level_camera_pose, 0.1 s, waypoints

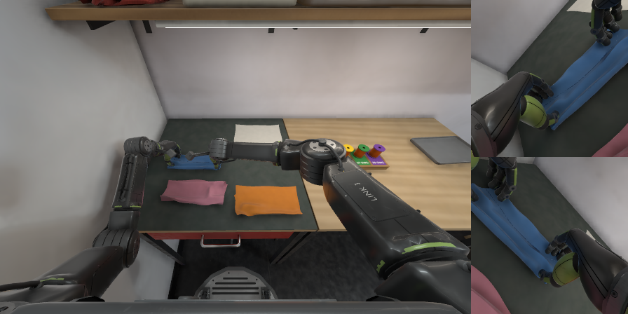R -91 578 477, -1 100 4, -24 -5 97, 37, tips 16 20 124, 21 70 125, 4 74 125, -12 69 121, -28 71 110. L -277 579 488, 1 100 4, -25 4 -97, 33, tips 16 -24 123, 21 -71 125, 4 -73 125, -13 -68 122, -28 -71 110. Base. Head 0 49. Camera 1415, 0 75 66, 100 0 0
R477644369499600504476495597037t500500500i500500500m500500500r500500500l500500500 L431645372501600504475504403033t500500500i500500500m500500500r500500500l500500500 B500500500 E500500

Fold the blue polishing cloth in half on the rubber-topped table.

R477644370499600506476494597034t499501500i500501499r500499500l500498500 L430644372501600505476505403034t500502501i500500501m500502500r500503500l500502500 E497499
